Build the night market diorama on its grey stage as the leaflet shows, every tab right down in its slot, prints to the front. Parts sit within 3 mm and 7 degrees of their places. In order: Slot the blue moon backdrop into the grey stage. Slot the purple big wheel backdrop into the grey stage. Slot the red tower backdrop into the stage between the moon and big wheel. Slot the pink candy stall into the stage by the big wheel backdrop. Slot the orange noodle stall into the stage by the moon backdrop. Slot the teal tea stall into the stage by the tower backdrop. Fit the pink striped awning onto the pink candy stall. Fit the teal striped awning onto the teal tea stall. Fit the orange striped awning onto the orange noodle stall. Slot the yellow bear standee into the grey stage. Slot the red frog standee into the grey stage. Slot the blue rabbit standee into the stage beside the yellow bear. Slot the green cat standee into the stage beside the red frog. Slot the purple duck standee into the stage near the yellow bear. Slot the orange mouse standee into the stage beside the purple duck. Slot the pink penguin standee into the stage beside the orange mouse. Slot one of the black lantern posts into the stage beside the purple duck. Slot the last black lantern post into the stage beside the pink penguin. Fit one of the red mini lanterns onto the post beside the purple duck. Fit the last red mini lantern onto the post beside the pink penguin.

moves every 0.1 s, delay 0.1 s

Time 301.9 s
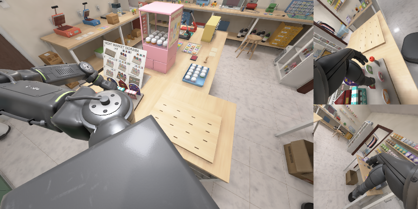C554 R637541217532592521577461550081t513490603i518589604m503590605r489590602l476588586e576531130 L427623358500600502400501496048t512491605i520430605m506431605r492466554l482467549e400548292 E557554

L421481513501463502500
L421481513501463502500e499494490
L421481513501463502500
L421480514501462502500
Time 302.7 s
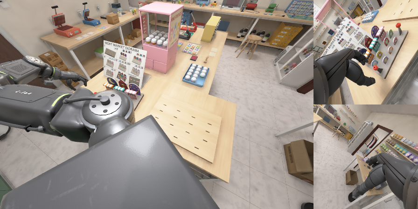C554 R637541217532592521577461550081t513490603i518589604m503590605r489590602l476588586e576531130 L378611367497600502434499425048t512491605i520430605m506431605r492466555l482467550e400547291 E557554

L474493505500487502500
L485496503500492502500
L492498502
L497499501500498501500
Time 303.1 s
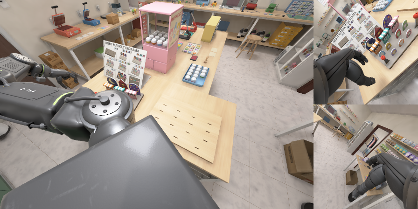C554 R637541217532592521577461550081t513490603i518589604m503590605r489590602l476588586e576531130 L369609368495600501446498416048t512491605i520430605m506431605r492466555l482467550e400548294 E557554

hold
hold
hold
hold
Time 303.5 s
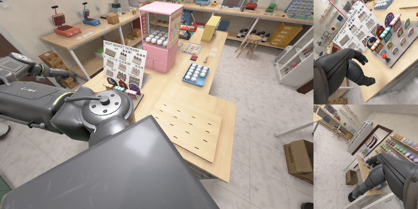C554 R637541217532592521577461550081t513490603i518589604m503590605r489590602l476588586e576531130 L368609369494600501447498416048t512491605i520430605m506431605r492466555l482467550e400548294 E557554

hold
hold
hold
hold
